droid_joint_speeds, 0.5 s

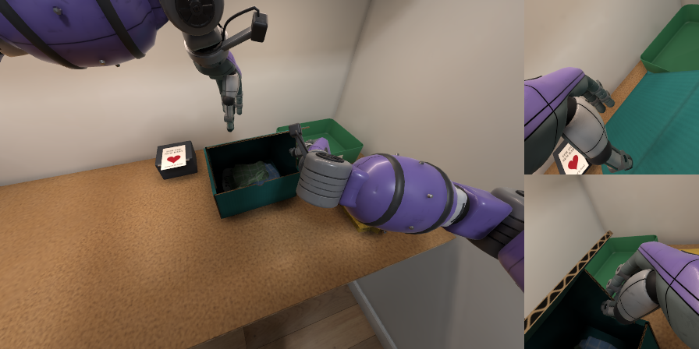R joints 92 40 -75 128 7 -97 150, 566 -90 167, 69 44 -57, 54 -84 0, 0, tips 16 40 123, 21 56 124, 4 54 125, -12 59 121. L joints 141 33 -93 100 78 -81 66, 561 65 269, -8 0 -100, -100 5 8, 71, tips 15 -4 125, 21 -90 126, 4 -90 125, -13 -91 122. Torso joints 364. Base. Head 0 46. Camera 186 0 464, 70 0 -72, 0 -100 0

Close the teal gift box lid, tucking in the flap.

[0.10, -0.04, 0.04, -0.04, 0.11, -0.02, -0.04, 1.00, 0.000, 0.000, 0.000, 0.000, 0.000, 0.000, 0.000, 0.000, 0.000, 0.000, 0.000, 0.000, 0.13, -0.22, 0.12, -0.33, 0.15, -0.15, -0.14, 0.25, 0.000, 0.000, -0.002, 0.000, 0.000, 0.000, 0.000, 0.000, 0.000, 0.000, 0.000, 0.000, 0.001, 0.000, 0.000, 0.000, 0.00, 0.00]
